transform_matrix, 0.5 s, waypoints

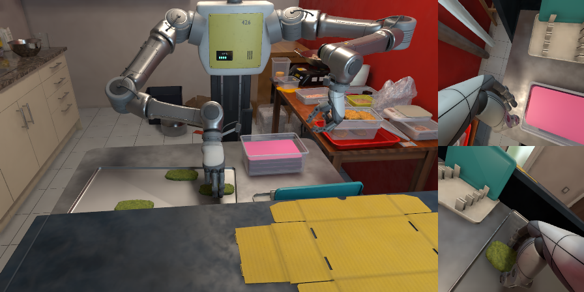R 620 -99 20, 2 -1 -100, 100 -4 2, 56, tips 13 14 134, 26 86 135, 7 86 135, -11 44 66. L 462 242 159, -46 -55 -70, -39 -58 72, 16, tips 16 -35 135, 26 -67 135, 7 -67 136, -11 -44 71. Base. Camera 1420 -132 614, -87 4 -48, 5 100 -1
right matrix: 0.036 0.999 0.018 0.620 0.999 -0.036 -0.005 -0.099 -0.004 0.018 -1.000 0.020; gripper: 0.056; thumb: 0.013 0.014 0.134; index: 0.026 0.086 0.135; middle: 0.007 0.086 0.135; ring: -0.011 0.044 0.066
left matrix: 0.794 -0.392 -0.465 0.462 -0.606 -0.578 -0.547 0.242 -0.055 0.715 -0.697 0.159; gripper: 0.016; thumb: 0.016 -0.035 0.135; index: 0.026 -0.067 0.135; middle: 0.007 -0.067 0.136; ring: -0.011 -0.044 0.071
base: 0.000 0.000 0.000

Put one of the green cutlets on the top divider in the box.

right matrix: 0.037 0.999 0.022 0.620 0.999 -0.036 -0.006 -0.099 -0.005 0.022 -1.000 0.018; gripper: 0.059; thumb: 0.012 0.012 0.134; index: 0.026 0.087 0.135; middle: 0.007 0.087 0.135; ring: -0.011 0.044 0.063
left matrix: 0.792 -0.390 -0.469 0.463 -0.608 -0.578 -0.545 0.245 -0.059 0.717 -0.695 0.163
